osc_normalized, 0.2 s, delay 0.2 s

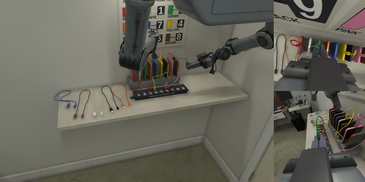R 405 -152 965, 8 95 -30, 100 -9 0, 7. L 560 71 972, 50 -1 -87, -1 -100 1, 6. Base. Camera -553 434 1514, 80 -23 -56, -27 -96 1

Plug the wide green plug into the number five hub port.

[0.000, 0.000, 0.000, 0.000, 0.000, 0.000, 1.00, 0.001, -0.002, 0.022, 0.000, 0.000, 0.000, 1.00, 0.000, 0.000, 0.000]
